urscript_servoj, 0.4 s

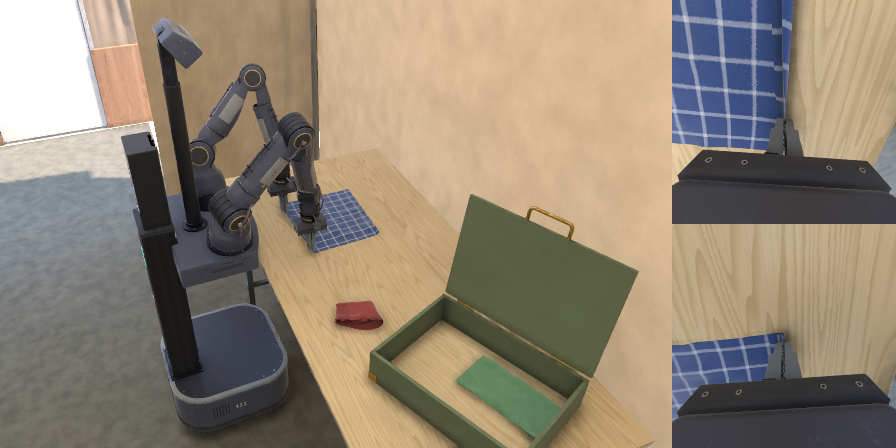R joints -13 42 -8 127 -47 20 -37, 351 -159 25, 0 0 -100, -100 2 0, 2. L joints -16 44 -3 127 -52 22 -27, 342 115 26, 1 -1 -100, -100 3 -1, 2. Torso joints 517. Base. Camera -261 -1793 1387, 32 74 -59, 92 -40 0
servoj([-0.2191, 0.7255, -0.1446, 2.2095, -0.8212, 0.3505, -0.6508]) # right
rq_move(250) # right
servoj([-0.2809, 0.7693, -0.0539, 2.2082, -0.9080, 0.3794, -0.4769]) # left
rq_move(250) # left
set_torso([0.517])
set_base([0.000, 0.000, 0.0000])

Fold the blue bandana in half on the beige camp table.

servoj([-0.2504, 0.7201, -0.1775, 2.2561, -0.8378, 0.3113, -0.6100]) # right
rq_move(176) # right
servoj([-0.3276, 0.7669, -0.0919, 2.2518, -0.9349, 0.3474, -0.4241]) # left
rq_move(176) # left
